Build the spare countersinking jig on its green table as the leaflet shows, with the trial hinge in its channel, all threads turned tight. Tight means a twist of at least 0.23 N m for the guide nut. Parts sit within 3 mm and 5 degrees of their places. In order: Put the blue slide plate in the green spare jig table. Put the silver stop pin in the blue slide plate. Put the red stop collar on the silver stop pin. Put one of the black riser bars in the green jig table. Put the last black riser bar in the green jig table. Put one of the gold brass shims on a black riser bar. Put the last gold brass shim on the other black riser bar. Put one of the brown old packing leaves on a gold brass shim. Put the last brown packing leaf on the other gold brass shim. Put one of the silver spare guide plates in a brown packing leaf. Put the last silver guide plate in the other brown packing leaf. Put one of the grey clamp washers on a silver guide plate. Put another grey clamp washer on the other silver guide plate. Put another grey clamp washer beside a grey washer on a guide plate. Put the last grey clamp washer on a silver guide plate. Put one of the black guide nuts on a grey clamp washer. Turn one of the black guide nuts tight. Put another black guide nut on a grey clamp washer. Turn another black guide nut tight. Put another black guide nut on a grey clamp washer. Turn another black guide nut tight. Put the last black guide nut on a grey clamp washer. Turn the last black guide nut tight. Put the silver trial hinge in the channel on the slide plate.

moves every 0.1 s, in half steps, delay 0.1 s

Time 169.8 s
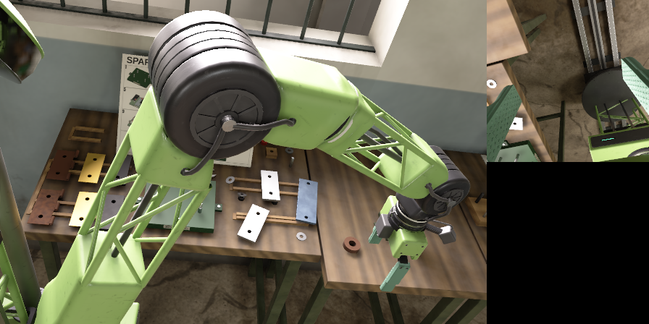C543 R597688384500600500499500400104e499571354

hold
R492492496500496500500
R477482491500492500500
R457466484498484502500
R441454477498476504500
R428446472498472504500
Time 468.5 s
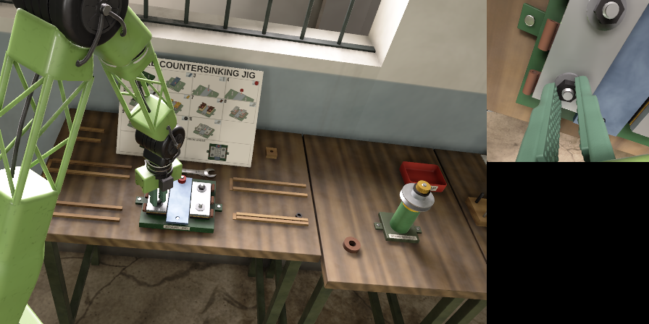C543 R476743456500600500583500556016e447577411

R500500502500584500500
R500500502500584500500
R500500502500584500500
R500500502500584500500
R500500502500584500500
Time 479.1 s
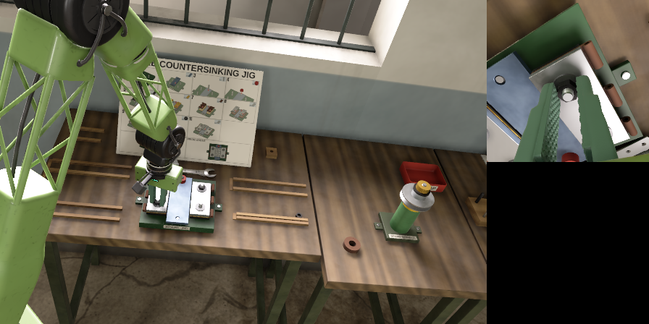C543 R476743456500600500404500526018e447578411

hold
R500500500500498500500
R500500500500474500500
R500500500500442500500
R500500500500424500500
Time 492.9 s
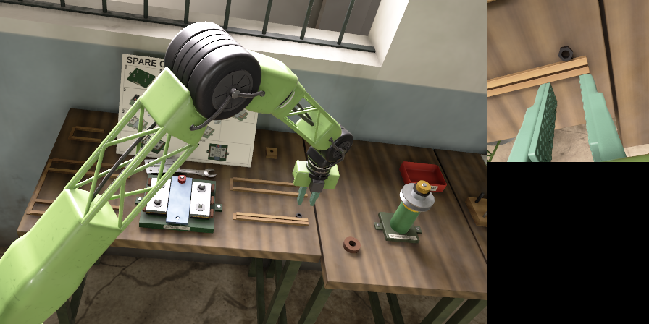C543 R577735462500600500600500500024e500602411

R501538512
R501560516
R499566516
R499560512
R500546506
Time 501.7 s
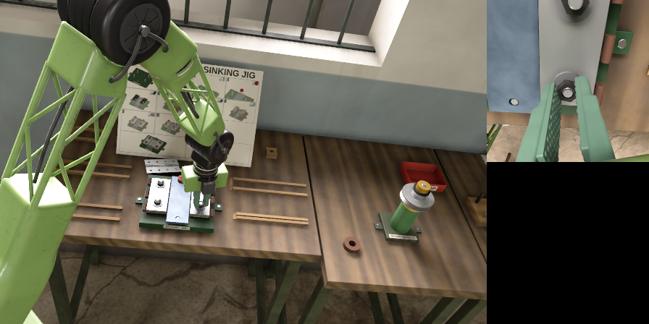C543 R505742457500600500597500526016e462582409

R500502500500582500500
R500502500500582500500
R500502500500580500500
R500502500500580500500
R500502500500580500500
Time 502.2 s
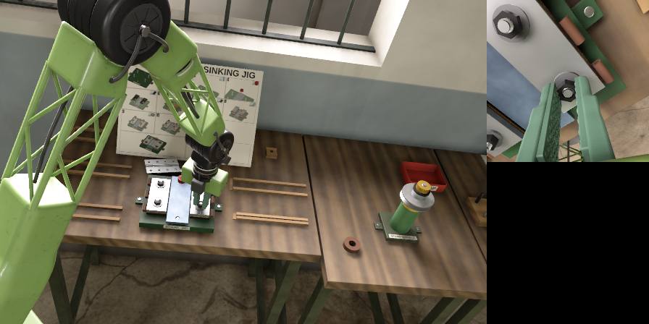C543 R505742457500600500588500453016e462582410

R500502500500582500500
R500502500500582500500
R500502500500580500500
R500502500500580500500
R500502500500580500500
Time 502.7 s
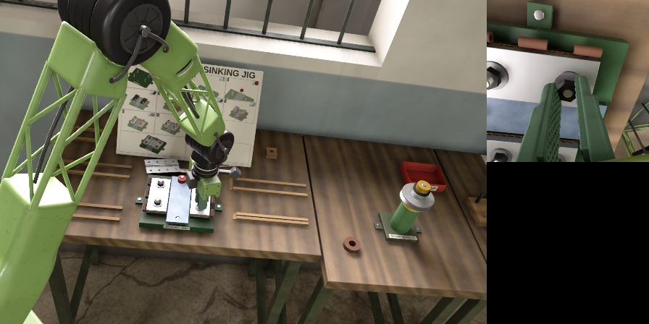C543 R505742457500600500532500405016e462582410

R500502500500582500500
R500502500500582500500
R500502500500580500500
R500502500500580500500
R500502500500580500500
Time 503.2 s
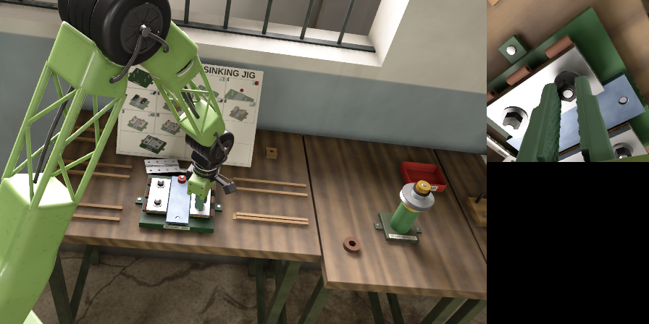C543 R505742456500600500459500409016e462582410

R500502500500582500500
R500502500500582500500
R500502500500580500500
R500502500500580500500
R500502500500580500500
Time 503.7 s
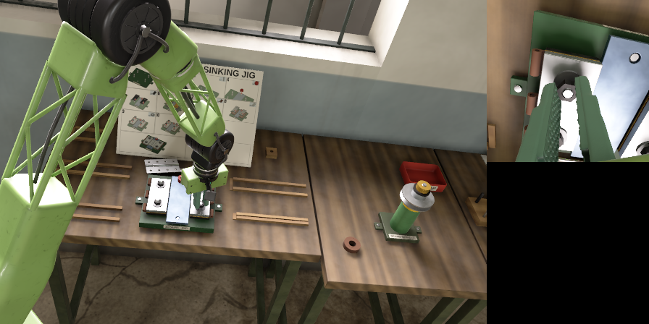C543 R505742456500600500408500461016e462582410

R500500500500582500500
R500500500500582500500
R500500500500580500500
R500500500500568500500
R500500500500538500500
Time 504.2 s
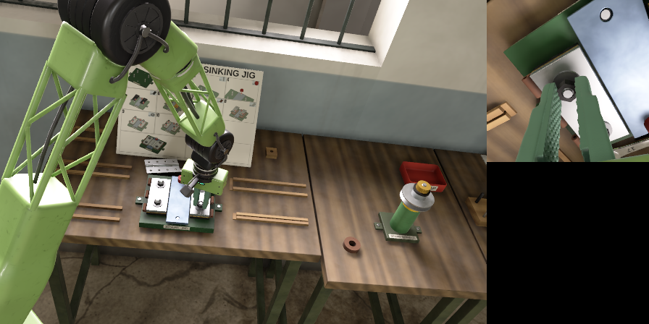C543 R505742456500600500406500535016e462582409

hold
hold
R500500500500500500510
R500500500500500500509
hold
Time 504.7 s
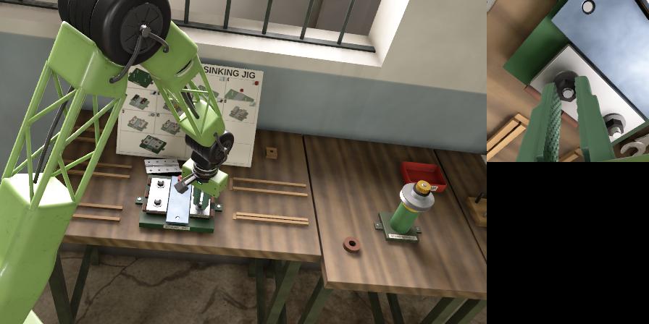C543 R505742456500600500413500550019e462582410

hold
R500500500500498500500
R500500500500472500500
R500500500500438500500
R500498500500420500500
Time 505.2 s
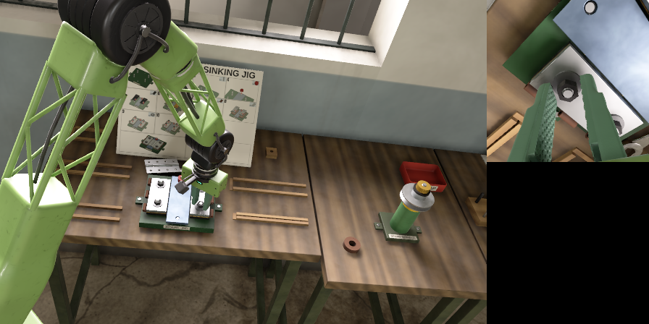C543 R505742456500600500410500543025e462582410

R500498500500416500500
R500500500500416500500
R500500502500416500500
R500500500500416500500
R500500500500416500500
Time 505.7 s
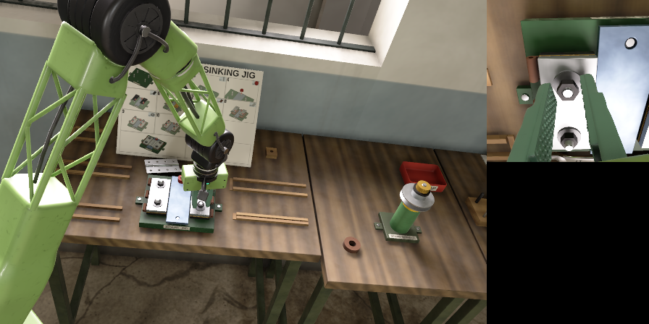C543 R505742457500600500405500469025e462582409

R500500500500416500500
R500500500500418500500
R500500500500418500500
R500500500500416500500
R500500500500416500500
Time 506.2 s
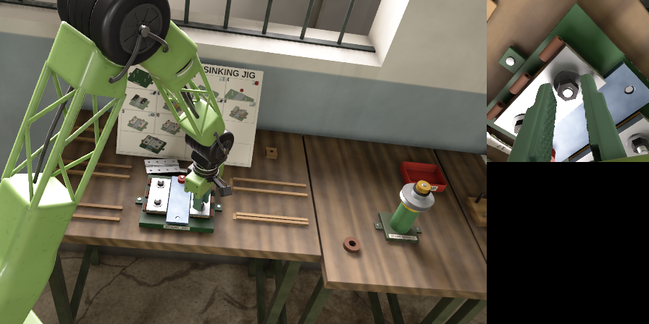C543 R505742457500600500454500411025e462582409

R500500500500416500500
R500500500500416500500
R500500500500416500500
R500500500500416500500
R500500500500416500500
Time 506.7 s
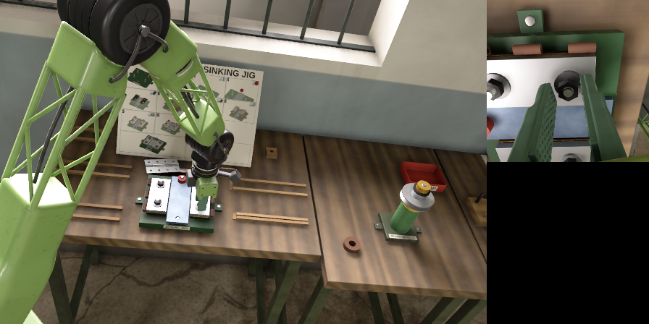C543 R505742457500600500530500405025e462582409

R500500500500416500500
R500500500500416500500
R500500500500416500500
R500500500500416500500
R500500500500416500500
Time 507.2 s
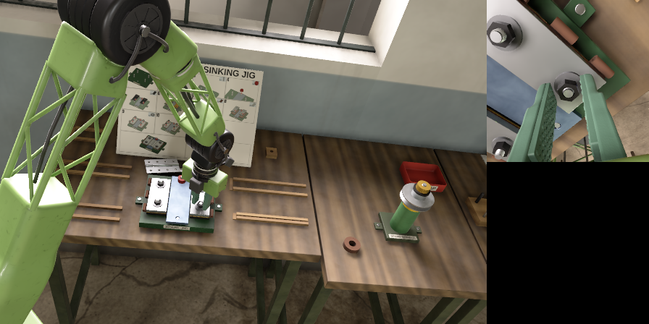C543 R505742457500600500589500454025e462582409

R500500500500416500500
R500500500500418500500
R500500500500418500500
R500500500500416500500
R500500500500416500500
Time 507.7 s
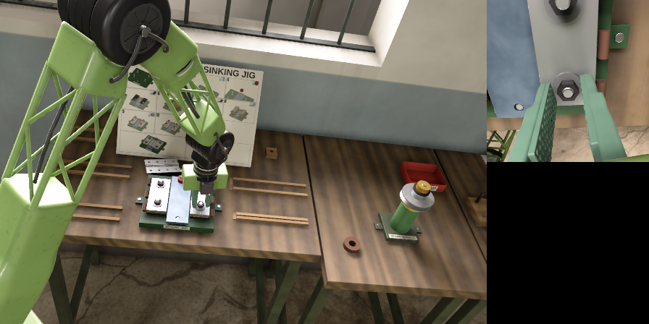C543 R505742457500600500596500529025e462582409

R500500500500416500500
R500500500500416500500
R500500500500416500500
R500500500500416500500
R500500500500416500500
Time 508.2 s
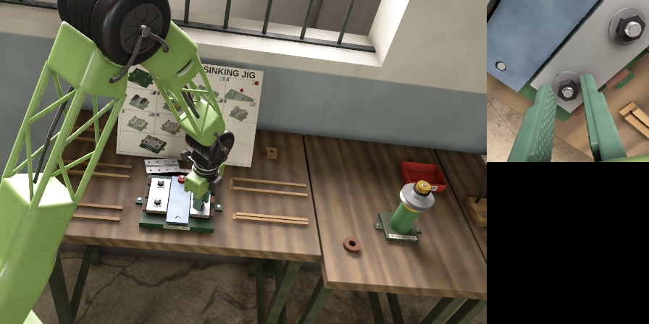C543 R505742457500600500548500588025e462582410

R500500500500426500500
R500500500500458500500
hold
hold
hold
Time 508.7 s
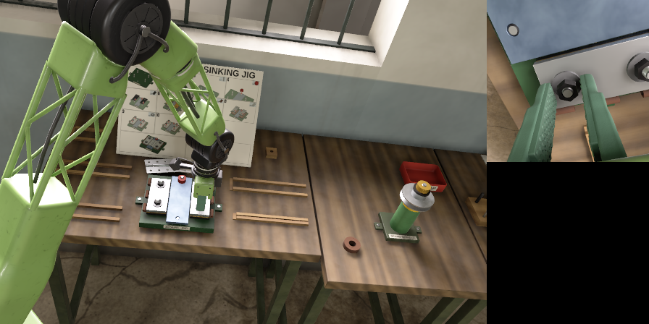C543 R505742457500600500500500600025e462582410

R500500500500500500475
hold
hold
hold
hold
hold
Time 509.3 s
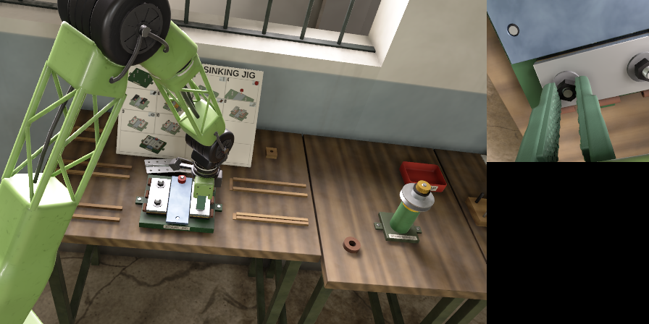C543 R505742456500600500500500600016e462582410

R500500500500510500500
R500500500500542500500
R500500500500570500500
R500500500500582500500
R500500500500584500500
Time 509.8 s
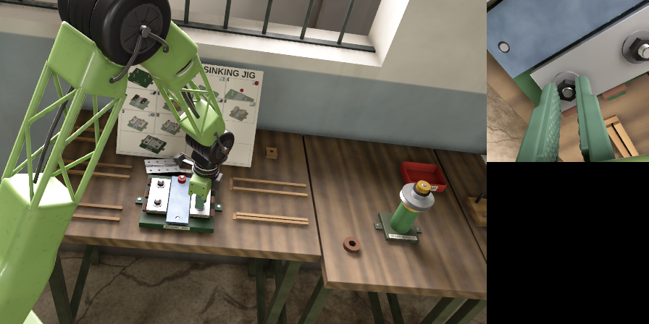C543 R505742457500600500535500594016e462582409

R500500500500584500500
R500500500500584500500
R500500500500584500500
R500500500500584500500
R500500500500584500500
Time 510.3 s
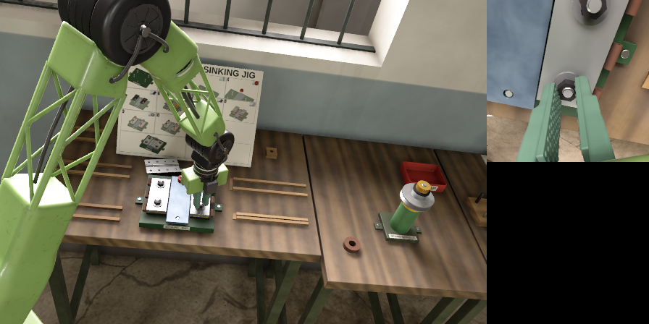C543 R505742457500600500594500535016e462582409

R500500500500584500500
R500500500500584500500
R500500500500584500500
R500500500500584500500
R500500500500584500500
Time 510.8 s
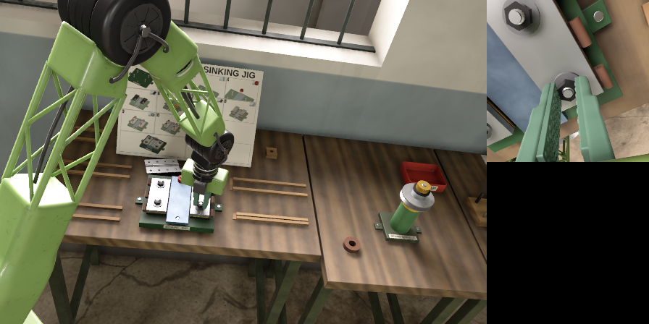C543 R505742457500600500594500466016e462582409

R500500500500582500500
R500500500500582500500
R500500500500584500500
R500500500500584500500
R500500500500584500500
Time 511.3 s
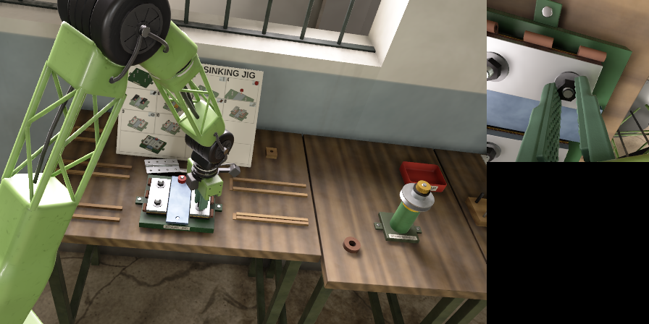C543 R505742457500600500543500410016e462582409

R500500500500584500500
R500500500500584500500
R500500500500584500500
R500500500500584502500
R500500500500584502500
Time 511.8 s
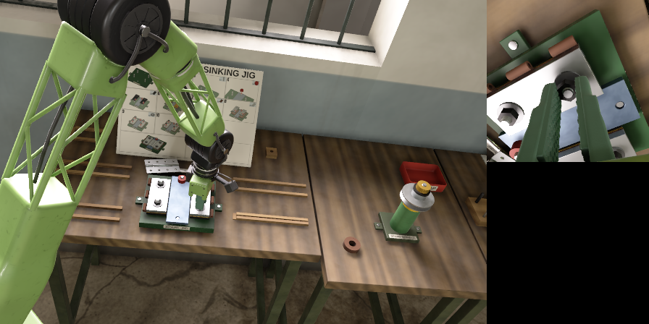C543 R505742456500600500468500405016e462582410

R500500500500584500500
R500500500500584500500
R500500502500584500500
R500500500500584500500
R500500502500584500500
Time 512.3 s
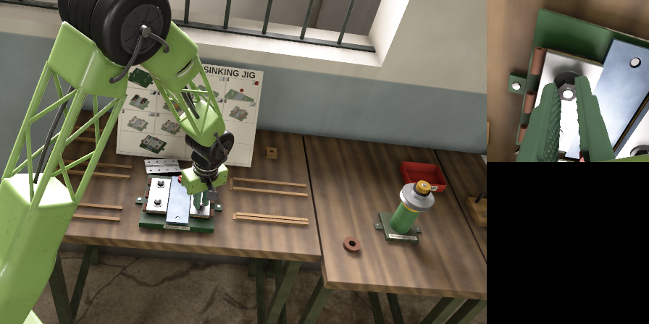C543 R505742456500600500410500456016e462582410

R500500500500584500500
R500500502500584500500
R500500502500584500500
R500500502500584500500
R500500502500562500500
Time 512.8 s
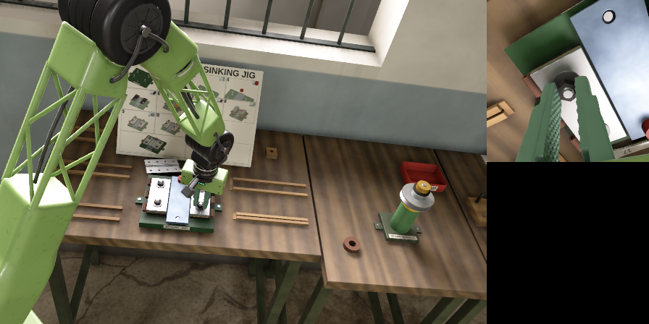C543 R505742456500600500405500532016e462582410

R500500502500528500500
hold
hold
R500500502500500500510
R500500502500500500509
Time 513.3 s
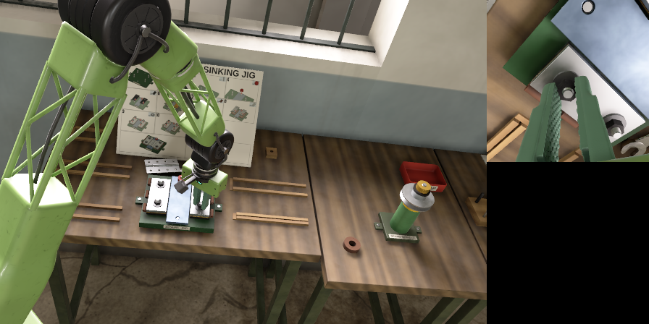C543 R505742456500600500414500550016e462582410

hold
hold
R500500500500490500500
R500500500500462500500
R500502500500432500500
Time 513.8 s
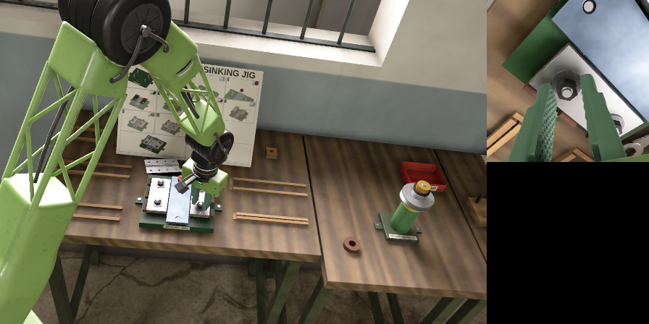C543 R505742457500600500411500545025e462582410

R500502498500418500500
R500500500500416500500
R500498500500416500500
R500500500500416500500
R500500500500416500500
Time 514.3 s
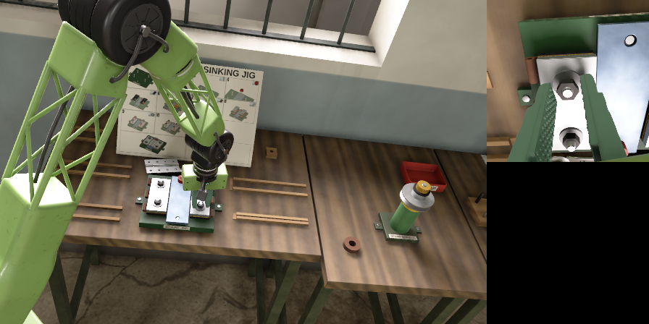C543 R505742457500600500404500472025e462582410

R500500500500416500500
R500500500500416500500
R500500500500416500500
R500500500500416500500
R500500500500416500500
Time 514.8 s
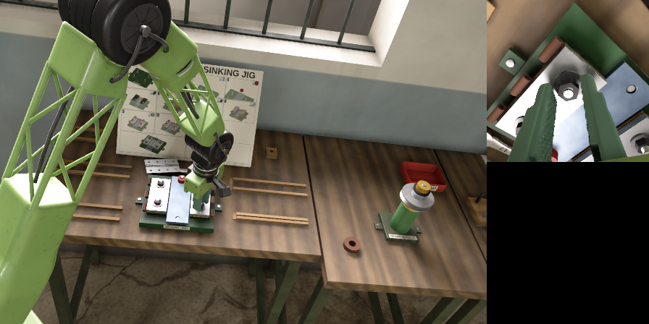C543 R505742457500600500452500412025e462582410

R500500500500416500500
R500500500500418500500
R500500500500418500500
R500500500500416500500
R500500500498416500500
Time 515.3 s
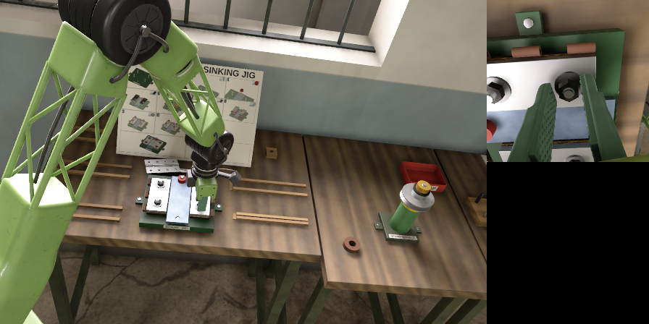C543 R505742457500600500534500406025e462582410

R500500500498416500500
R500500500500416500500
R500500500500416500500
R500500500500416500500
R500502500500416500500
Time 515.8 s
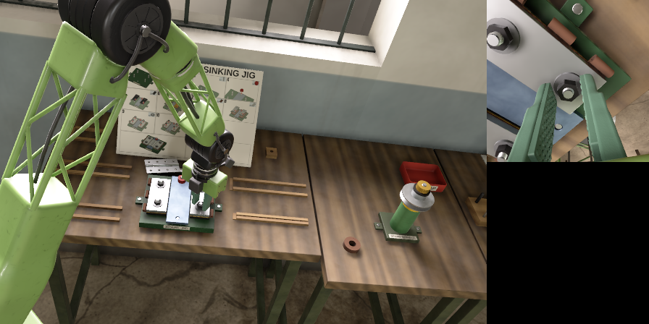C543 R505742457500600500587500450025e462582410

R500500498500416500500
R500500500500416500500
R500500500500416500500
R500500500500416500500
R500500500500416500500
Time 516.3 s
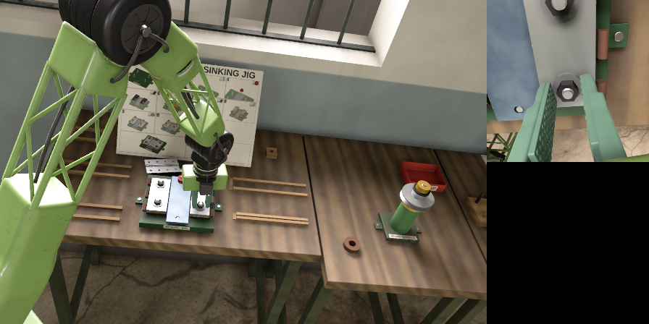C543 R505742457500600500597500526025e462582410

R500500500500418500500
R500500500500418500500
R500500500500416500500
R500500500500416500500
R500500500500416500500
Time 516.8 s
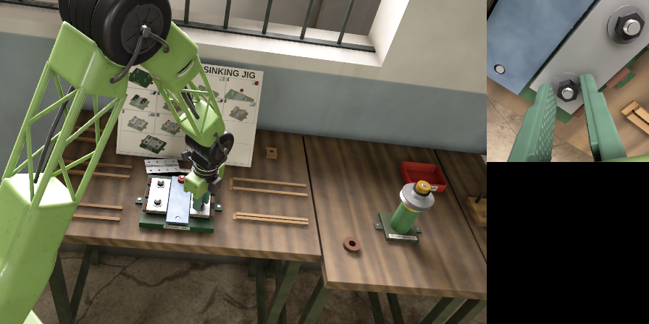C543 R505742457500600500551500586025e462582410

R500500500500416500500
R500500500500434500500
R500500500500468500500
hold
hold
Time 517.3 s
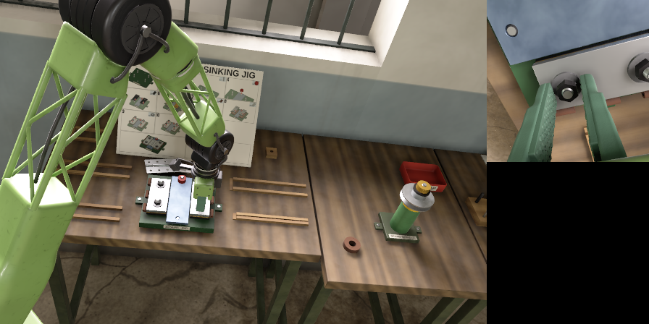C543 R505742457500600500500500600025e462582410

R500500500500500500475
hold
hold
hold
hold
hold
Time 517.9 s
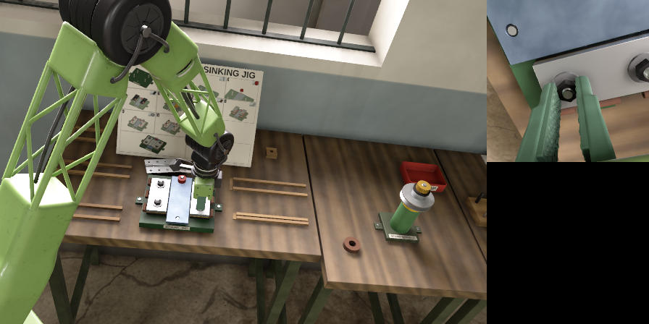C543 R505742457500600500500500600016e462582410

R500500500500506500500
R500500500500536500500
R500500500500566500500
R500500500500580500500
R500500500500584500500
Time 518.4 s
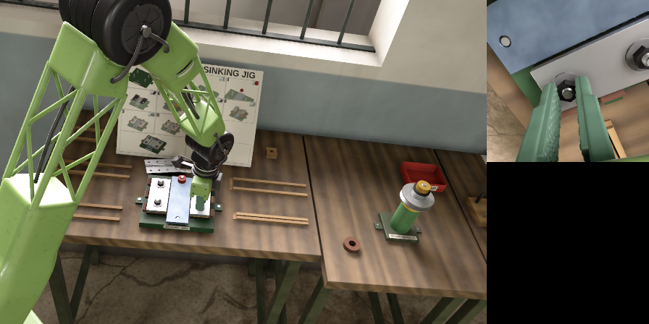C543 R505742457500600500525500597016e462582410

R500500500500584500500
R500500500500584500500
R500500500500584500500
R500500500500584500500
R500500500500584500500
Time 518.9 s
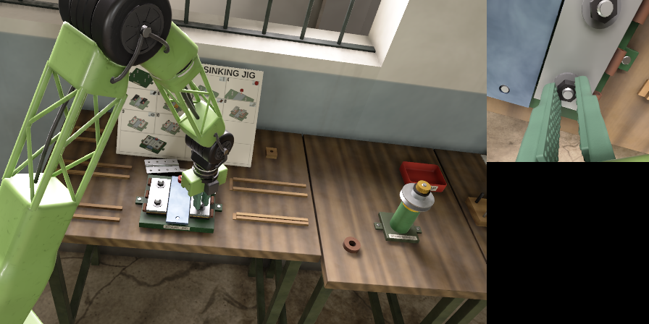C543 R505742457500600500586500552016e462582410

R500500500500584500500
R500500500500584500500
R500500500500584500500
R500500500500584500500
R500500500500584500500
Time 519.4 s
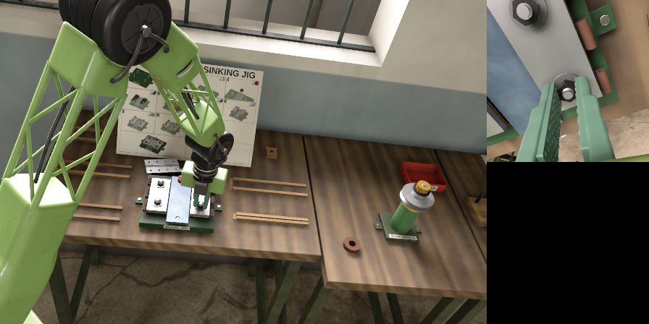C543 R505742457500600500597500476016e462582410

R500500500500584500500
R500500500500584500500
R500500500500584500500
R500500500500584500500
R500500500500584500500
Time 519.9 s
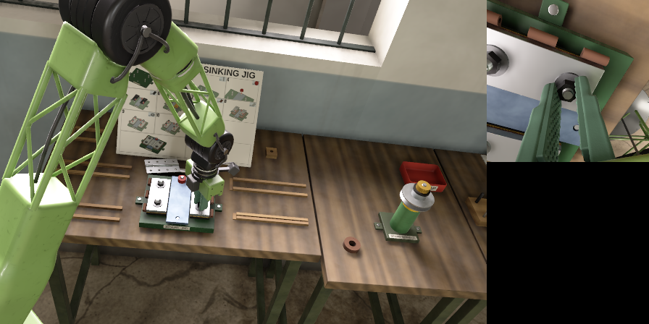C543 R505742457500600500546500411016e462582410

R500500500500584500500
R500500500500584500500
R500500500500584500500
R500500500500584500500
R500500500500584500500
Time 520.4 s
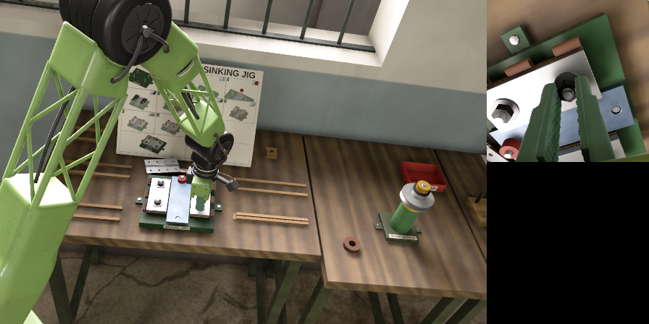C543 R505743456500600500477500403016e463582410

R500500500500584500500
R500500500500584500500
R500500500500584500500
R500500500500584500500
R500500500500584500500
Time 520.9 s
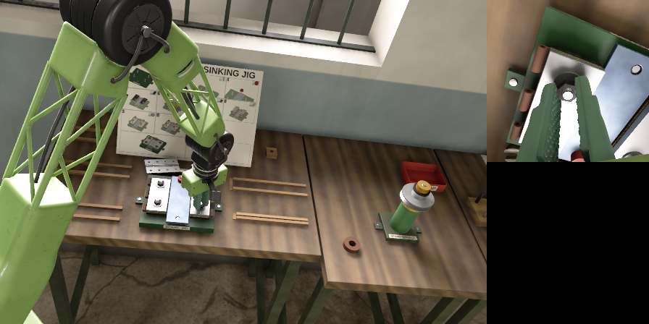C543 R505743456500600500415500447016e463582410

R500500500500584500500
R500500500500582500500
R500500500500582500500
R500500500500584500500
R500500500500570500500
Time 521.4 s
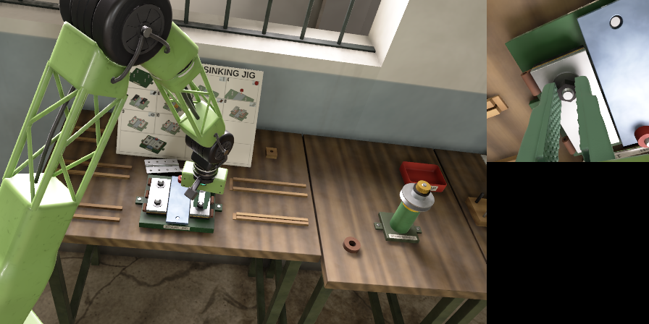C543 R505743456500600500402500521016e463582410

R500500500500536500500
hold
hold
R500500500500500500510
R500500500500500500509
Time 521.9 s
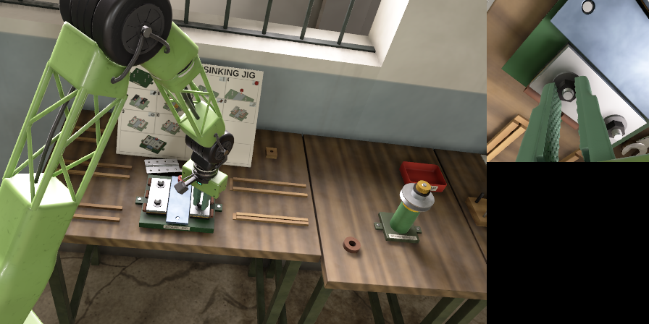C543 R505743456500600500414500551016e463582410

hold
hold
R500500500500496500500
R500500500500468500500
R500500500500436500500
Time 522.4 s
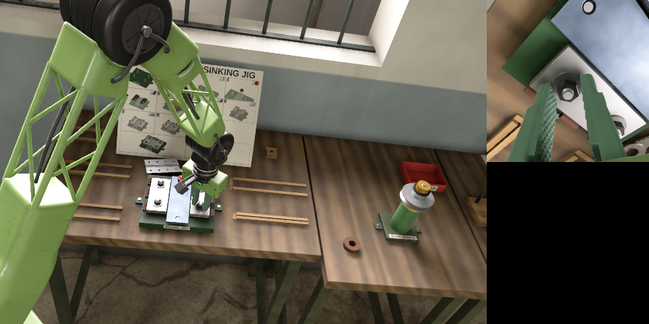C543 R505743456500600500412500547025e463582410

R500500500500420500500
R500500500500416500500
R500500500500416500500
R500500500500416500500
R500500500500416500500
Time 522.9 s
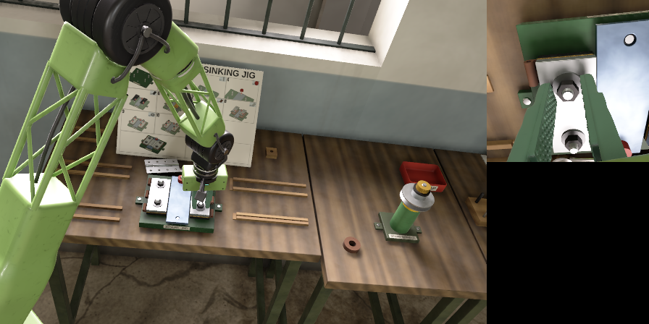C543 R505743456500600500403500475025e463582410

R500500500500416500500
R500500500500418500500
R500500500500418500500
R500500500500416500500
R500500500500416500500
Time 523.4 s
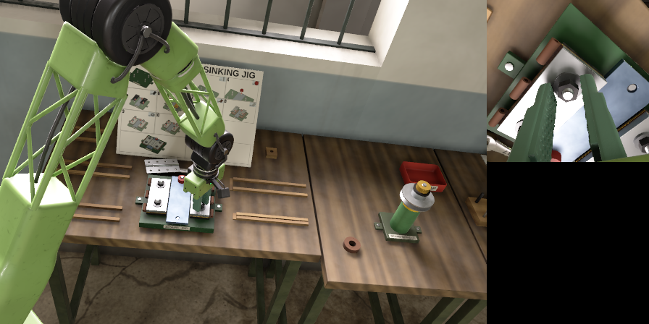C543 R505743456500600500448500415025e463582410

R500500500500416500500
R500500500500416500500
R500500500500416500500
R500500500500416500500
R500500500500416500500
